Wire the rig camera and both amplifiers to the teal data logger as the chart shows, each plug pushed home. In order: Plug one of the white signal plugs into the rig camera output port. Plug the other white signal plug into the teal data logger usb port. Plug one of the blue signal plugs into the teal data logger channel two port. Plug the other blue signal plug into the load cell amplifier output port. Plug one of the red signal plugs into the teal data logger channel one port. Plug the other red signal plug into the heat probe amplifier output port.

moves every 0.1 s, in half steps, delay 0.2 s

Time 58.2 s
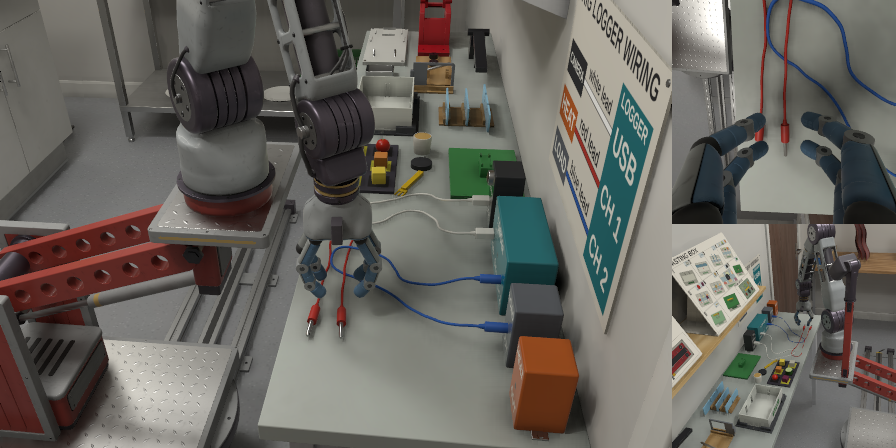C533 R499646436501600504600499498038t519473646i518527646m482527646r482473647e472501472

R502522501t500504500i500496500m500496500r500505500
R502522501502500501500t500504500i500496500m500496500r500505500
R500522500t500504500i500496500m500496500
R500522500i500495499m500495499r500505499
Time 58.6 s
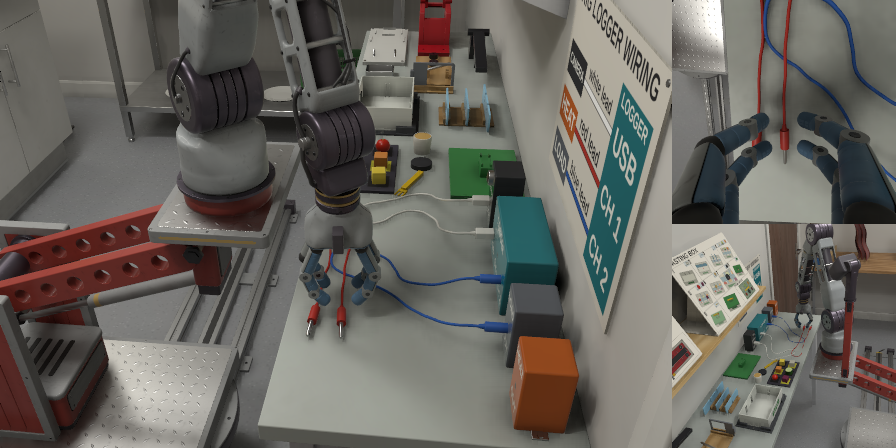C533 R499651436501600504600500498028t519478646i518522646m482522646r482479647e475504468

R499522502t500510497i500485495m500485495r500515494
R500520500t500499500i500499500m500499500r500501500
R500516500t500499501i500503501r500496501
Ri500507503m500507503r500491503
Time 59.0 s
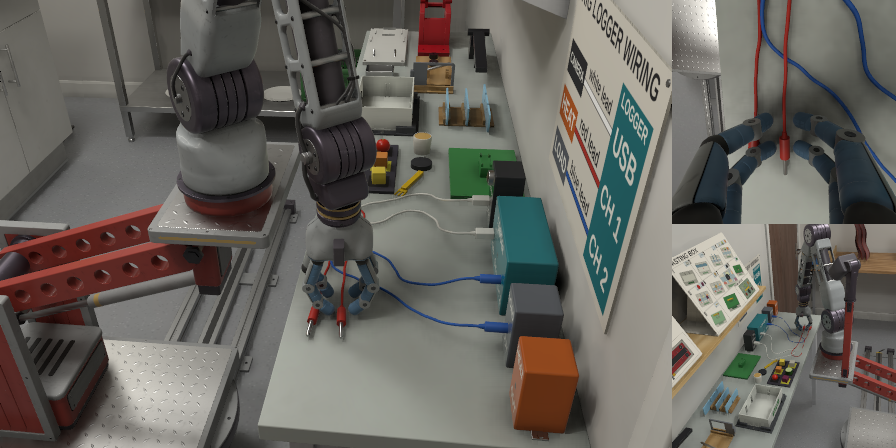C533 R499656436500600505600500498011t519485645i518513644m482513644r482488644e478506464

hold
Rm500505502r500494502
hold
Rt500502500i500498500m500502502r500497502
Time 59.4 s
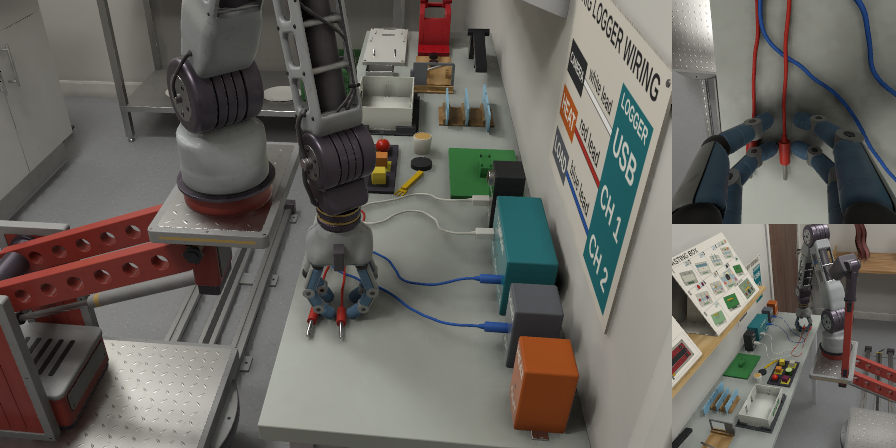C533 R499657436500600504600500498021t519481647i518518647m482516646r482484645e478507464

Rt500505500i500495500m500498501r500502501
Rt500505500i500495500m500497501
Rt500505500i500495500m500496501r500503501
Rt500505500i500495500m500495500r500504500
Rt500505500i500495500m500495500r500504500
Rt500505500i500494500m500495500r500505500
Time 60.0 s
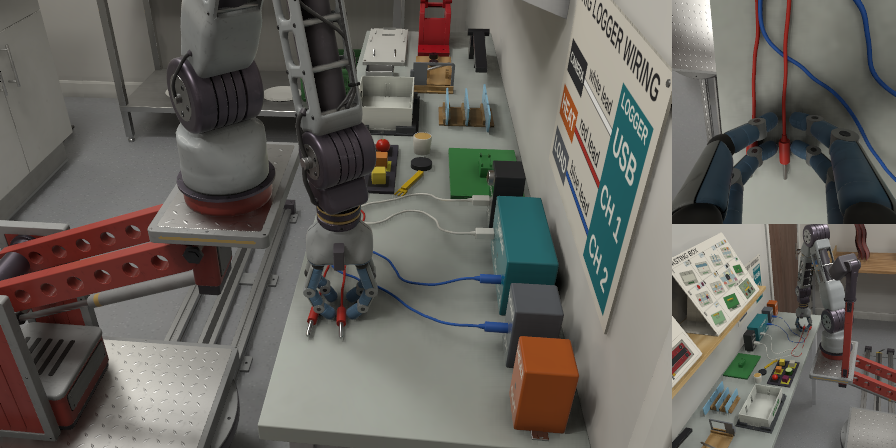C533 R499656436500600504600500498010t519487647i518513647m482514647r482485646e478506464

Rt500505500i500494500m500499500r500500501
Rt500505500i500494500r500499500
R500506500t500506499i500493499
Rt500507499i500492499
